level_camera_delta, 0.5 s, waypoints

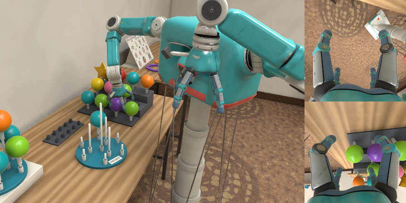R -121 684 1400, 19 93 33, -30 -26 92, 112, tips 0 -63 123, 63 0 123, 0 63 123, -62 0 123. L 134 279 624, 0 100 0, -63 0 78, 126, tips 0 73 123, 73 0 123, 0 -73 123, -73 0 123. Base. Camera 1602, 3 43 90, 100 -7 0

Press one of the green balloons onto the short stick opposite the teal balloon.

R541532570500500500499i500500500m500500500r500500500 L500500500500500500500 B500500500
